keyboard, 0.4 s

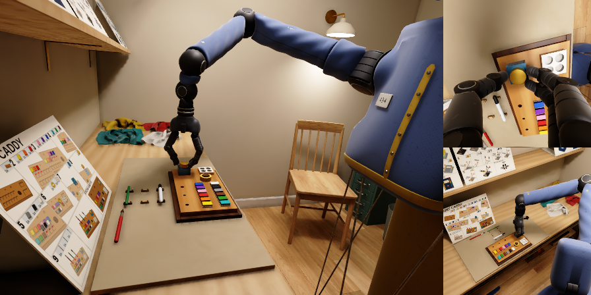R -117 347 918, 0 100 1, 100 0 -3, 34, tips 0 -29 177, 15 27 178, -15 27 178. Base. Camera 1237, 2 30 96, 100 -8 0

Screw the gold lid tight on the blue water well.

> s2 q43
